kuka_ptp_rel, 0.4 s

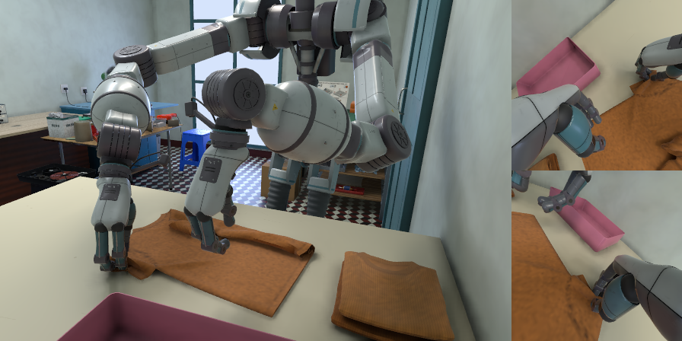R joints 81 28 -96 73 62 -36 24, 819 -35 840, 1 0 -100, 83 56 0, 1, tips 23 51 151, 30 71 153, 6 73 153. L joints 55 21 -30 81 32 -103 29, 746 177 941, -46 -4 -89, -88 -8 46, 27, tips 22 -34 153, 30 -82 155, 6 -82 154. Torso joints 552. Base. Camera 1207 520 1245, -82 -49 -31, -52 85 3

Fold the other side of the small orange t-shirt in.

R: PTP_REL {A1 -0.08, A2 0.58, A3 0.06, A4 0.91, A5 -0.56, A6 -0.14, A7 0.52}
R: GRIP(0.0)
R: SET_thumb({thumb_x 0.0, thumb_y 1.2, thumb_z 0.0})
R: SET_index({index_x -0.5, index_y -1.1, index_z -0.2})
R: SET_middle({middle_x 0.0, middle_y -1.2, middle_z -0.6})
L: GRIP(28.0)
